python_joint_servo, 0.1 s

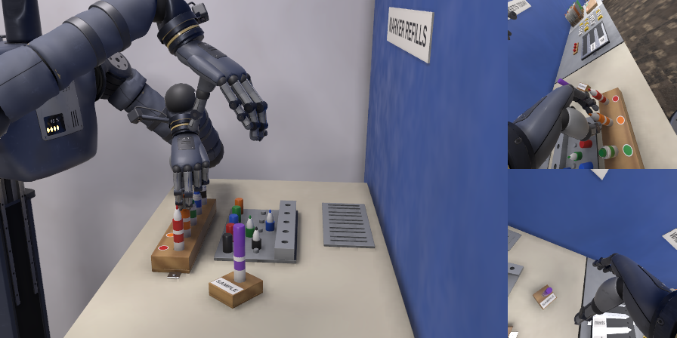R joints 97 34 -67 98 -114 98 -123, 580 -131 324, 0 0 -100, 100 0 0, 96, tips 15 -12 123, 21 106 124, 4 106 125, -13 107 122, -28 104 102. L joints 40 28 -43 133 50 -92 16, 397 32 115, 3 -2 -100, -56 83 -3, 21, tips 15 -28 125, 24 -65 125, 6 -65 125, -10 -39 63, -22 -40 57. Torso joints 700. Base. Camera 945 -867 517, -38 87 -31, 92 39 -1
right.servo_j([1.691, 0.597, -1.170, 1.712, -1.985, 1.707, -2.143])
right.gripper.move(0.096)
right.move_thumb(0.015, -0.012, 0.123)
right.move_index(0.021, 0.106, 0.124)
right.move_middle(0.004, 0.106, 0.125)
right.move_ring(-0.013, 0.107, 0.122)
right.move_little(-0.028, 0.104, 0.102)
left.servo_j([0.695, 0.488, -0.757, 2.321, 0.868, -1.604, 0.282])
left.gripper.move(0.021)
left.move_thumb(0.015, -0.028, 0.125)
left.move_index(0.024, -0.065, 0.125)
left.move_middle(0.006, -0.065, 0.125)
left.move_ring(-0.010, -0.039, 0.063)
left.move_little(-0.022, -0.040, 0.057)
torso.move(0.700)
base.move(0.000, 0.000, 0.000)

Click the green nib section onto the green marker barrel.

left.servo_j([0.733, 0.473, -0.742, 2.328, 0.899, -1.642, 0.304])
left.gripper.move(0.022)
left.move_thumb(0.015, -0.029, 0.125)
left.move_ring(-0.010, -0.039, 0.064)
left.move_little(-0.022, -0.040, 0.058)
